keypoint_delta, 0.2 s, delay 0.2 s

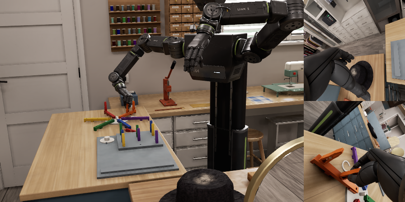R -165 499 1855, -6 96 -27, 79 -12 -60, 1, tips 12 30 104, 13 49 106, 5 38 52, -9 36 47, -18 35 43. L 145 162 1120, 0 100 0, 63 0 77, 81, tips 13 10 103, 18 -89 104, 3 -90 105, -11 -90 102, -24 -88 86. Base. Camera 557, -1 24 97, 100 4 0

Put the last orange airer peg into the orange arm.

R499510499504499497497500502t501510497i502486495m500500500r500499500l500500500 L500500501500499499500499499 B500500500
